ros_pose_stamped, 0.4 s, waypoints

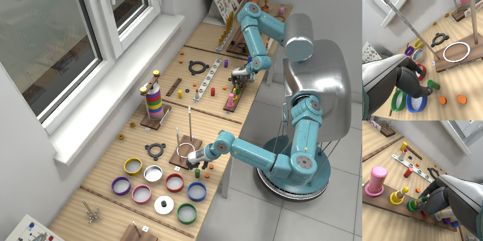R 427 -56 67, 1 0 -100, 86 -50 1, 1, tips 12 36 123, 16 59 125, 6 45 63. L 571 483 75, 0 0 -100, -98 -17 0, 23, tips 15 -21 124, 15 -73 125, 6 -44 74. Base. Camera 467 1139 1177, 15 -63 -76, -98 -17 -5
right_pose: {position: {x: 0.4266, y: -0.0560, z: 0.0670}, orientation: {x: 0.867, y: 0.498, z: 0.004, w: 0.004}}
right_gripper: {position: 0.0010}
right_thumb: {thumb_x: 0.0120, thumb_y: 0.0358, thumb_z: 0.1230}
right_index: {index_x: 0.0160, index_y: 0.0592, index_z: 0.1248}
right_middle: {middle_x: 0.0064, middle_y: 0.0445, middle_z: 0.0628}
left_pose: {position: {x: 0.5710, y: 0.4834, z: 0.0754}, orientation: {x: -0.766, y: 0.642, z: 0.001, w: 0.002}}
left_gripper: {position: 0.0227}
left_thumb: {thumb_x: 0.0152, thumb_y: -0.0207, thumb_z: 0.1241}
left_index: {index_x: 0.0153, index_y: -0.0730, index_z: 0.1252}
left_middle: {middle_x: 0.0064, middle_y: -0.0437, middle_z: 0.0741}
base: {forward: 0.0000, left: 0.0000, turn_left: 0.000}

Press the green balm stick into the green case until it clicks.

right_pose: {position: {x: 0.4268, y: -0.0568, z: 0.0662}, orientation: {x: 0.867, y: 0.498, z: 0.002, w: 0.003}}
right_gripper: {position: 0.0048}
right_thumb: {thumb_x: 0.0117, thumb_y: 0.0330, thumb_z: 0.1231}
right_index: {index_x: 0.0159, index_y: 0.0631, index_z: 0.1249}
left_pose: {position: {x: 0.5713, y: 0.4833, z: 0.0411}, orientation: {x: -0.766, y: 0.642, z: 0.001, w: 0.002}}
left_gripper: {position: 0.0149}
left_thumb: {thumb_x: 0.0148, thumb_y: -0.0264, thumb_z: 0.1246}
left_index: {index_x: 0.0154, index_y: -0.0676, index_z: 0.1250}
left_middle: {middle_x: 0.0065, middle_y: -0.0437, middle_z: 0.0748}
base: {forward: -0.0001, left: -0.0002, turn_left: 0.000}
